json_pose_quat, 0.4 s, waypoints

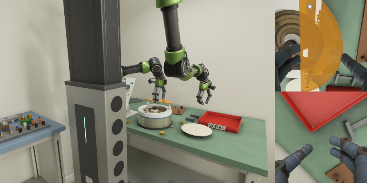R 608 -268 101, 0 0 -100, -88 48 0, 30, tips 0 -24 146, 12 23 147, -12 23 147. L 370 -49 140, 0 0 -100, 100 0 0, 69, tips 0 43 145, 12 -43 147, -12 -43 147. Base. Camera -558 -541 409, 79 57 -20, 59 -81 -1
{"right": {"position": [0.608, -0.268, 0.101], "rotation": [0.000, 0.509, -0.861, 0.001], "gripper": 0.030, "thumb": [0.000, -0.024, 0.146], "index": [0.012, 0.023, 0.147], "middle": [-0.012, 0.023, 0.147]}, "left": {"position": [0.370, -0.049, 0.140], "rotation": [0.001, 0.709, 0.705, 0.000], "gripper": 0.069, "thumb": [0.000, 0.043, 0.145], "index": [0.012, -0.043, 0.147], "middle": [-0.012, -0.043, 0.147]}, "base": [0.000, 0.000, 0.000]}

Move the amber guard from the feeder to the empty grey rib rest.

{"right": {"position": [0.608, -0.267, 0.101], "rotation": [0.002, 0.510, -0.860, 0.001], "gripper": 0.031, "index": [0.012, 0.024, 0.147]}, "left": {"position": [0.393, -0.032, 0.172], "rotation": [0.020, 0.585, 0.811, -0.006], "gripper": 0.055, "thumb": [0.000, 0.025, 0.143], "index": [0.012, -0.028, 0.145], "middle": [-0.012, -0.028, 0.146]}}
